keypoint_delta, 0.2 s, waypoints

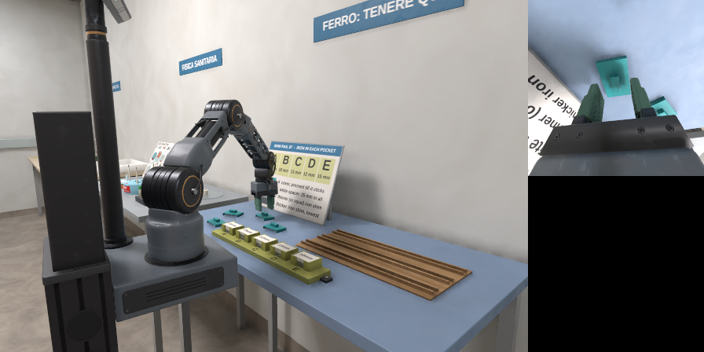R -3 352 1333, 0 100 0, -88 0 -48, 44. Base. Camera 395, 0 17 99, 100 2 0

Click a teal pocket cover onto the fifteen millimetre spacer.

R500505500489500495511500506
